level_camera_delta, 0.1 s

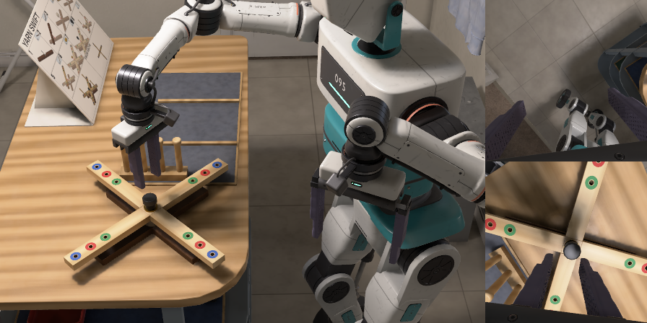R -247 1143 1302, -1 100 0, -61 0 -79, 41. L 165 966 919, 0 100 0, -89 0 46, 128. Base. Camera 1287, -2 65 76, 100 3 0

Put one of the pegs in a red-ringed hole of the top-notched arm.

R501488526501477500500 L500500500 B500500500
